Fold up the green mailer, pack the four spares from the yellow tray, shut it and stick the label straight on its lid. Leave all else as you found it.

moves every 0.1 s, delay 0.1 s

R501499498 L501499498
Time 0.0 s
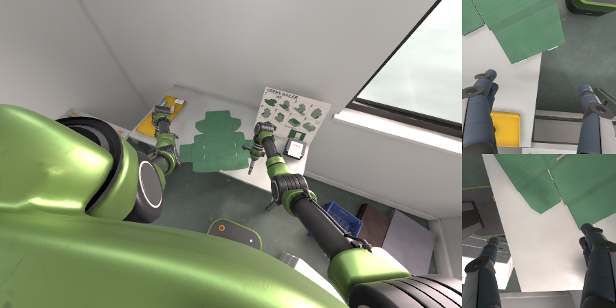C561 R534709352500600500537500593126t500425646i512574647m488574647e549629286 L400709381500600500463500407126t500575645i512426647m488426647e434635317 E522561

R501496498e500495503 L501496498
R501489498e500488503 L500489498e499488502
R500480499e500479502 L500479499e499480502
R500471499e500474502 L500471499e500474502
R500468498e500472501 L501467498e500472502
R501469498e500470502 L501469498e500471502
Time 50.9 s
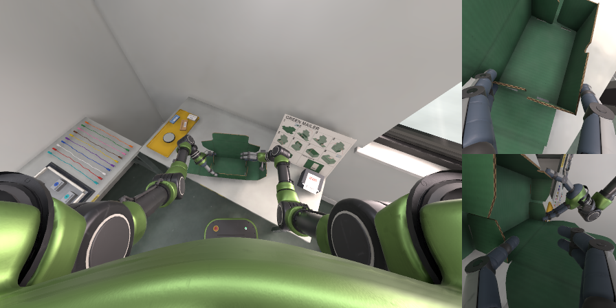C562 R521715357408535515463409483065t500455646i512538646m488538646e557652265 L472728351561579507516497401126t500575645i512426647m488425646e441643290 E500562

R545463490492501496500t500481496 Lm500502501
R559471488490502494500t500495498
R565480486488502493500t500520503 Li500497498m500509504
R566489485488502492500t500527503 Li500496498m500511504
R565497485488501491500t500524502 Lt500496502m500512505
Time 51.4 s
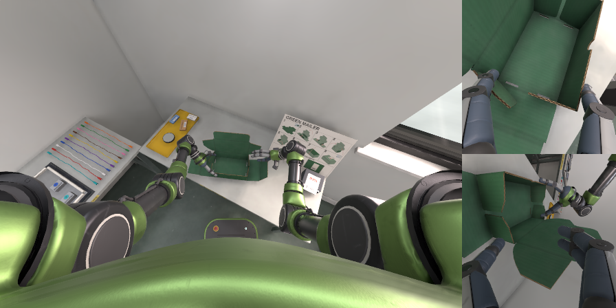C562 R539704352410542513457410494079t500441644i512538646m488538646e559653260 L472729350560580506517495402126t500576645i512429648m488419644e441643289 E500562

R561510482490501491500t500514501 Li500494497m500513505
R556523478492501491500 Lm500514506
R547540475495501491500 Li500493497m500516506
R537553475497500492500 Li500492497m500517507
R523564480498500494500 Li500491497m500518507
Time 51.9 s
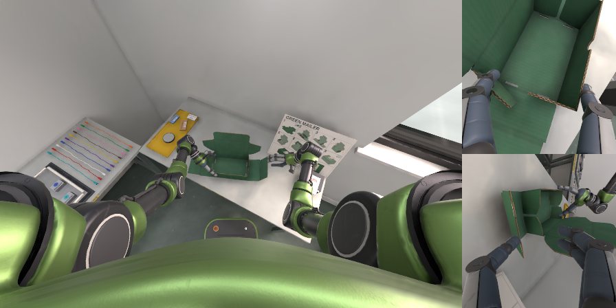C562 R561711344416554509447416505060t500461646i512538646m488538646e563652263 L472729350560580506517494402126t500575646i512430648m488420644e441643289 E500562

R510570487 Li500490496m500519507
R490560495 Li500490496m500520508
R471544500500500500500 Li500489495m500522507
R454524504501500502500 Li500488495m500523508
R444512504501500504500 Lm500524507
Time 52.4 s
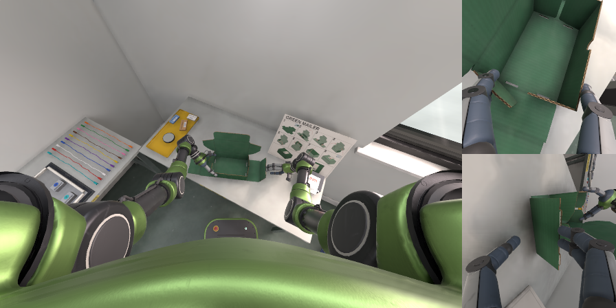C562 R561733341417556509445417506062t500461646i512540646m488539646e565651266 L471729350560580506517495402126t500575646i512430648m488421644e440643289 E500562

R443505503500500504500i500495501 Li500486494m500525507
R447500502500500505500i500492500m500493501
R453489503501500506500i500492500m500493501 Li500485493m500526508
R456478503501500506500i500497500m500498501 Li500484492m500527508
R453473504500500500500t500506500i500499500m500499500 Li500484492m500528508
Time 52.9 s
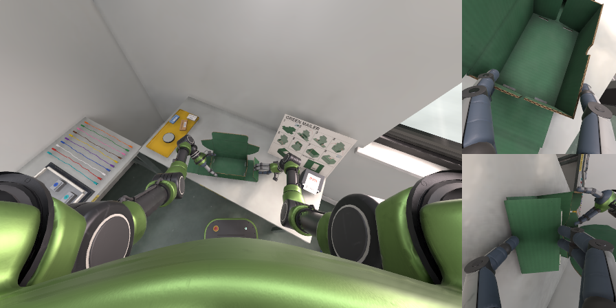C562 R542734343414551509450414506063t500457645i512537647m488537647e560652264 L471729350560580507518495402126t500574646i512428647m488421644e441643289 E500562

R449473505499500491500t500513499i500498499m500497499 L503502496498501499500m500531510
R448480505499500483500t500518499i500495499m500494499 Lm500537511
R450488506499499480500t500519498i500494499m500493499 Lt500498500i500498499m500543513
R459495505500499485500t500516500i500496500m500496500 L508502492i500504502m500548515
Rt500511500i500501500m500499500 Lt500499500i500508504m500554516
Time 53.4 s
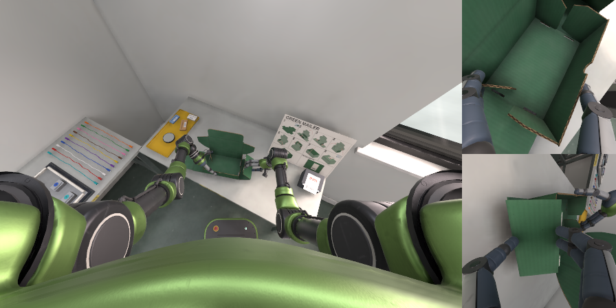C562 R528725344427568507433426509058t500459644i512533646m488536646e556653258 L470729352557581509524494403126t500574646i512412639m488408637e440643289 E500562

Rt500508501i500504500m500499499 Li500511506m500559516
Rt500506502i500505501m500500499 Li500514507m500562515
Rt500505502m500501500 Lt500499500i500516508m500564515
Rt500504502i500504500 Li500518508m500563515
Rt500503502i500501500m500502501 Lt500499501i500519509
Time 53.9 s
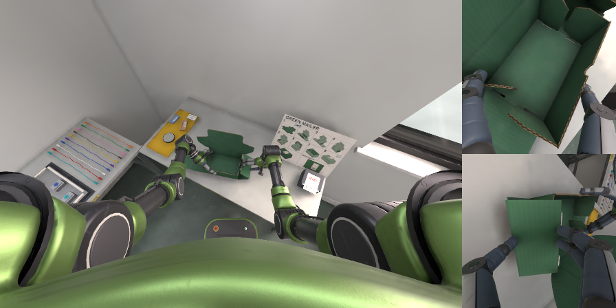C562 R525724345433574507427432509063t500457643i512537647m488536646e554653258 L469728353557581511525495403126t500575645i512415641m488410638e440643288 E500562

R491505501502500508500t500507503 Lt500499501i500520509
R503503498503503509500t500512502 Li500521508
R516501495503506511500t500518502 Li500519507
R527501493504507513500t500521502 Li500518506
R533503492504506514500t500520501 Lt500498501i500517505
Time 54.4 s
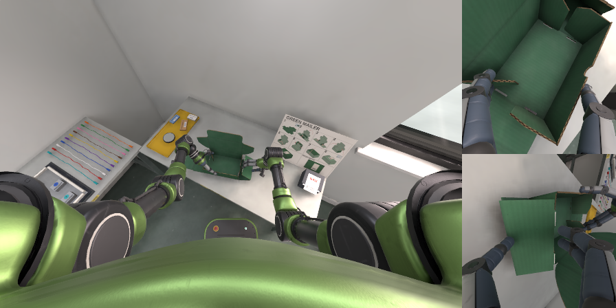C562 R529725343430571510430429512067t500454645i512538647m488538647e555654256 L470728352558581511524496403126t500576645i512426647m488421645e441644287 E500562

R536507493504503514500t500516500
R533514493504502514500 Li500509502
R526523495504501513500 Lt500496502i500503501m500541505
R517525497503500511500t500507499i500495500m500496500 Li500497499m500536504
R509519498502500507500i500494499m500495499 Li500493498m500533504
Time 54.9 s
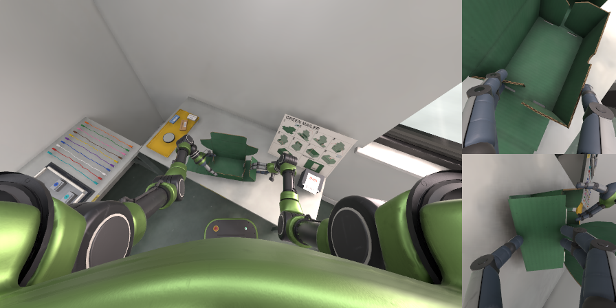C562 R540730341420557516444418512059t500466647i512542647m488542647e557654255 L471728352558581510521497402121t500577645i512441651m488435650e441644287 E500562

Rt500504498i500493499m500494499 Lt500496502i500489497m500531504
Rt500502499i500493500m500493499 Lt500496502i500487496m500529504
Rt500502499i500492500m500493499 Li500485495m500527504
Rt500501499m500493499 Lt500496501i500483494m500526504
Rt500501499i500493499m500493499 Li500481493m500525504
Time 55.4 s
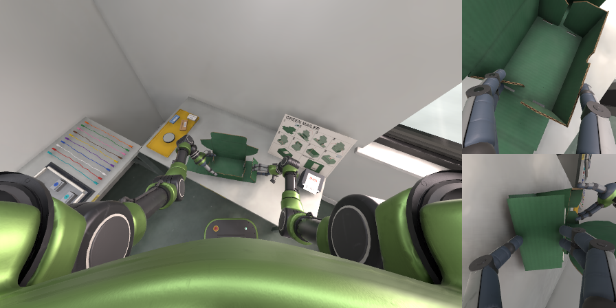C562 R542733341417553517448415510055t500466646i512538647m488538646e558654257 L471728351559581509520497402122t500575646i512438651m488434649e441644287 E500562

Rt500496500 Li500480492m500524504
Rt500494500 Li500479491m500523504
R500500500i500499500m500499500 Lt500499500i500478490m500522504
Rm500501500 Li500478489m500522504
Ri500501501m500503501 Li500477489m500522505
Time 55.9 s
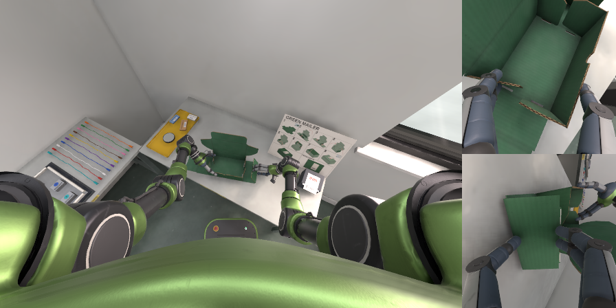C562 R542733341417553517448415510055t500462645i512534646m488534646e558653258 L471728351559580508519496402126t500574646i512433649m488430648e441644288 E500562

Li500478489m500522505
Ri500502501m500503501 Lt500499501i500477489
Ri500501500 Lm500523506
Ri500501500 Li500477489m500523506
Li500478489m500523506
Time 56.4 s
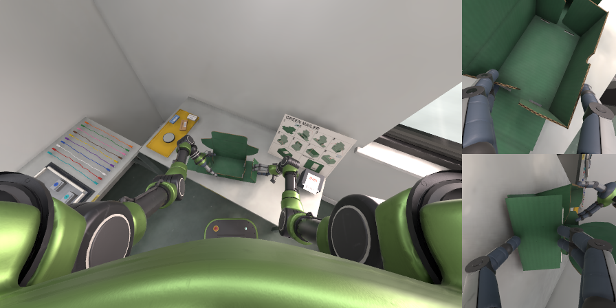C562 R542733341417553517448415510059t500461645i512537647m488538647e558654257 L471728351559580508518496402126t500575645i512428647m488427647e441643288 E500562

Li500479489
hold
R501500500
R508500504500501500500 L501505498
R514501507
R512505508i500500499 L501506498i500480489
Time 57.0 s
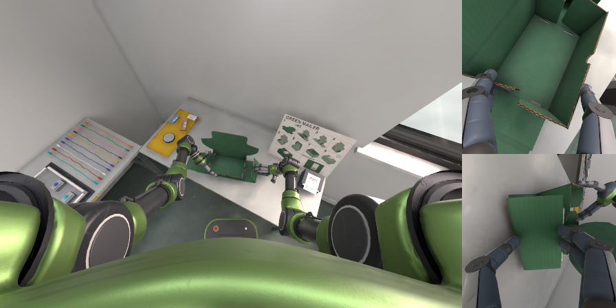C562 R543733341417553517448415511059t500461645i512538647m488538647e558653258 L472728351559580508518496402126t500575646i512426647m488425647e441643288 E500562

R505509506500501500500
R494509504
R487506504
R483503504 Lm500525506
R482501504
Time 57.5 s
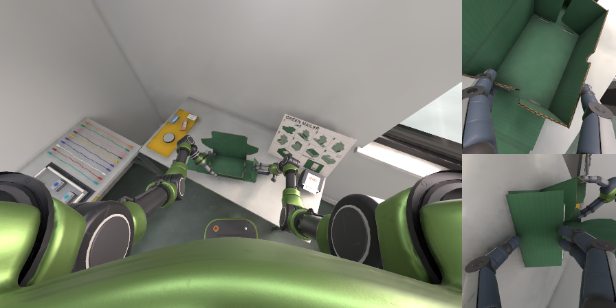C562 R543735344417553518448415511060t500461645i512539646m488539647e559653261 L471729351559580508518497402126t500575645i512426647m488425646e441643288 E500562

R486499503500500499500m500498499 Li500481489
R489497502500500498500t500501501i500499501 Lm500527507
R489492501499500494500 L502504496i500485491m500529508
R488487501498500490500m500501500 Li500486492m500531508
R485484502496500485500t500505501 Li500487493
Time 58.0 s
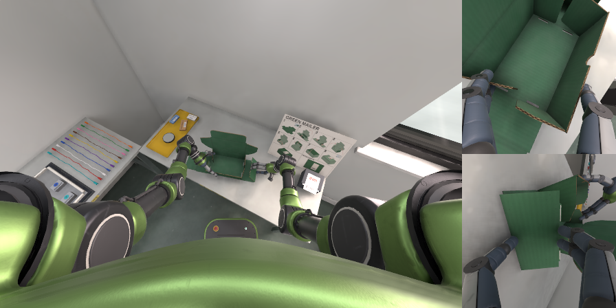C562 R539734344420557518444418512063t500457645i512538647m488537646e558653260 L471729351559581508519496402126t500575646i512422645m488422645e441643288 E500562

R482482503496500482500m500501501 Li500488493m500533508
R480482504495500481500t500508500 Li500489494
R478483504496500480500t500510500 Li500490494m500535508
R477484504496500482500t500511500 Lt500497501i500490495
R479485504497500485500t500512500 Li500491496m500536509
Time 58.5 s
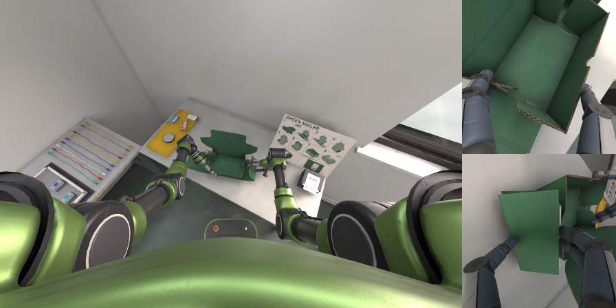C562 R534728345437577513425436516065t500456646i512538647m488538647e555654257 L471729351559581508519496402126t500575646i512422644m488422645e441643289 E500562

R489484502499500493500t500513499 Li500492496m500537509
R502483499501500502500t500513499 Li500493496m500538508
R517491496503499512500t500511499 Li500493496m500538508
R528501493504499519500 Lt500499500i500493496m500538508
R531512492505500523500t500503500 Li500493497m500539508
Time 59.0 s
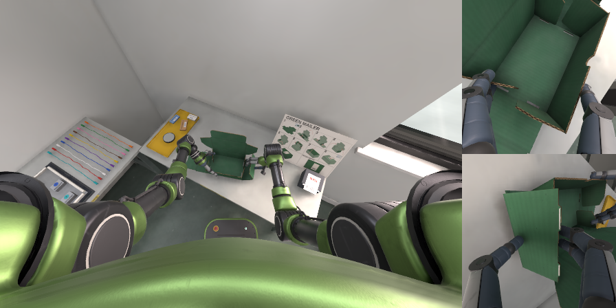C562 R534723345441579513422439517053t500467645i512538647m488538647e555654256 L472729351559580508519496402126t500575646i512424645m488423645e441643288 E500562

R528519493506500525500t500499500
R519522495506501525500t500498500 Lt500498501m500539508
R512522497506501524500t500495500 Li500493497m500539508
R506516499504501517500t500494501 Lm500539507
Lm500539507
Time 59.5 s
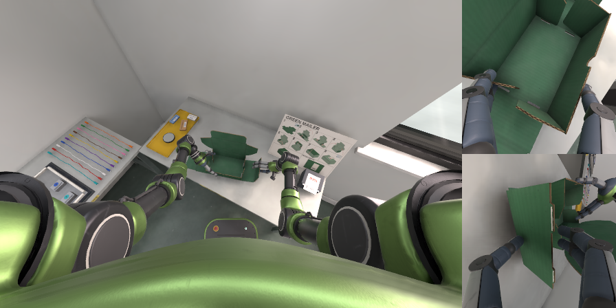C562 R542730343418555517447416512055t500466645i512538647m488538647e558653257 L471729351559580509519497402126t500576645i512426647m488425646e441643288 E500562

Rt500496500 Li500492496
Lm500539507
Li500492496
Lt500497502
hold
hold
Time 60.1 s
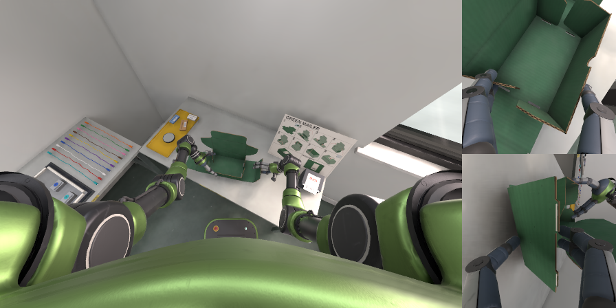C562 R542731344415550518451413511060t500461645i512538647m488538647e559653259 L471729351559580509519497402126t500576645i512426647m488426646e441643288 E500562

R499500498 Lm500539507
R499499497
Lt500496501
hold
Li500491496
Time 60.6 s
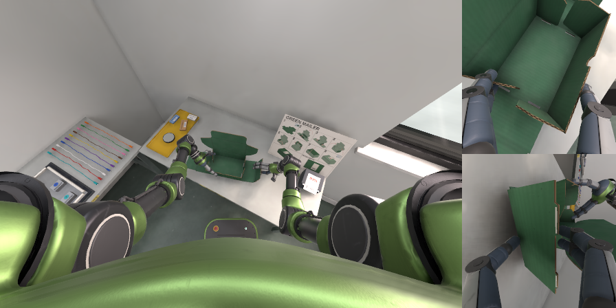C562 R542731343416550518451414511060t500461645i512538647m488538647e559653258 L471729351559580508519497402126t500575646i512427647m488426647e441643288 E500562

hold
Lt500498501
hold
R504494498500500499500
R510483496500501496500
R522477492499501494500 Lm500539507
R535478487499501493500 Lt500498501i500490495
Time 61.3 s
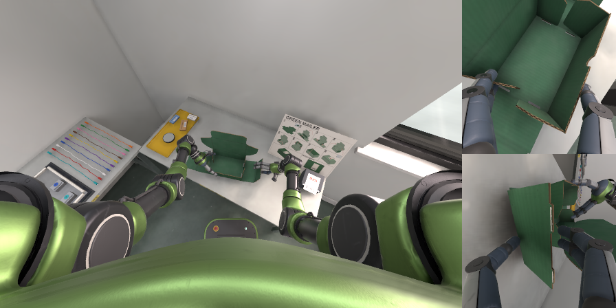C562 R544728342417552519449415511060t500461645i512538647m488538647e559653257 L471729351559580509519497402126t500575646i512427647m488426647e441643288 E500562

R541492484
R538509484499500497500
R526525487
R511533492 Li500489495
R493530498
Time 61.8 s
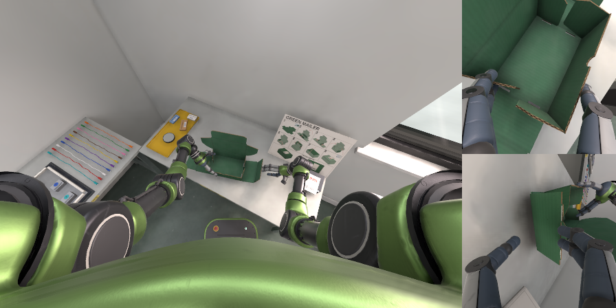C562 R557729337420557518445418513060t500461645i512538647m488538647e559654254 L471729351559580508519497402126t500575646i512427647m488426647e441643288 E500562

R475520503500500500500
R463510507501500502500
R458503509501500504500 Li500489495
R459500510501500505500
R463500510501500504500
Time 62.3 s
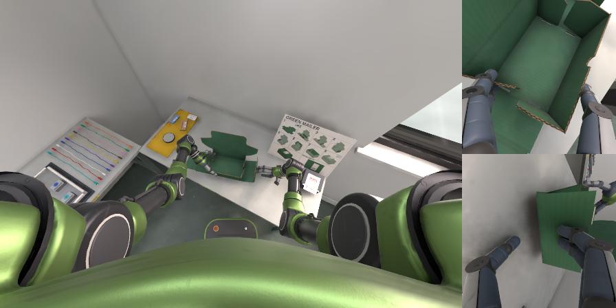C562 R547735339418555518447416512060t500461645i512538647m488538647e559654257 L471729351559580509519497402126t500575646i512427647m488426647e441643288 E500562

R468499510501500504500i500501500 Li500489495
R473500509501500503500 Lt500498500
R479500507501500503500 Li500488494
R487500504
Rm500501500
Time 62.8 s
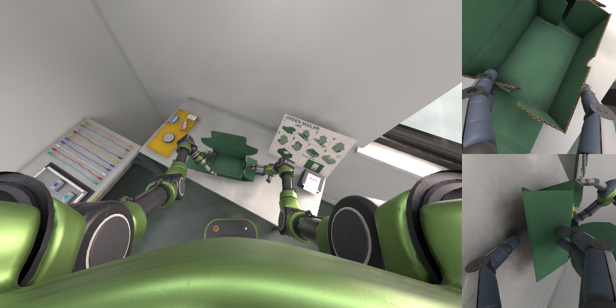C562 R535735343416550519451414511060t500461645i512538647m488538647e558653258 L471729351559580509519497402126t500575645i512427647m488426647e441643288 E500562

hold
Lt500499501
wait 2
R499494499500501502500i500499499
R498487499501501503500m500500499
R493482500501501503500
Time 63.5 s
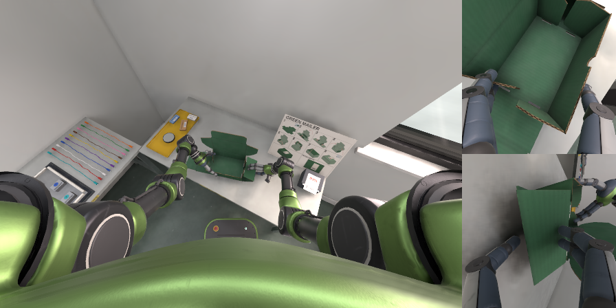C562 R534735343415549519452413511060t500461645i512538647m488539647e558653259 L471729351559580509519497402126t500576645i512427647m488426647e441643288 E500562

R488481502m500499500 Li500487494
R482482503499500498500
R477484505499500495500i500500501
R472486506497500490500i500500501
R469489507497500486500t500502500 Lt500497502
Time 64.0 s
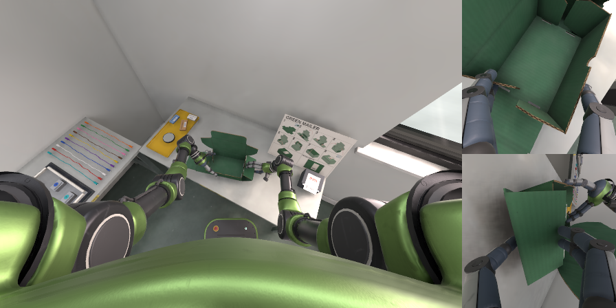C562 R530728344415549520452413511062t500459645i512538646m488538647e556654255 L471729351559580509519497402126t500576645i512426647m488426647e441643288 E500562

R467492507496500482500
R468495507496500481500t500503501
R475497505497500486500t500504501 Lt500497501
R485498503498500492500
R492500502t500505500 Lt500497501
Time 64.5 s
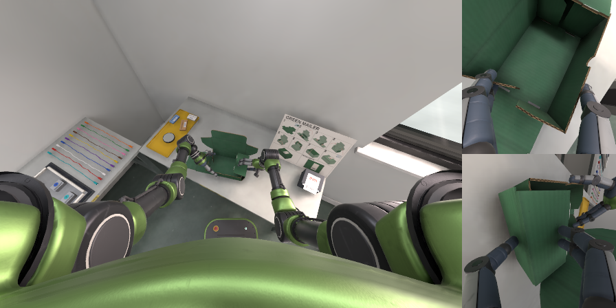C562 R519726346428567517434426515063t500458646i512538647m488538647e554654256 L471729351559580508518497402126t500576646i512426647m488426647e441643288 E500562

Rt500506500
Rt500507500
Rt500507500
R496501501500500500500t500508500 Lt500499500i500498497m500525504
R495500503499499495500 L502505495495500498500i500507500m500515502
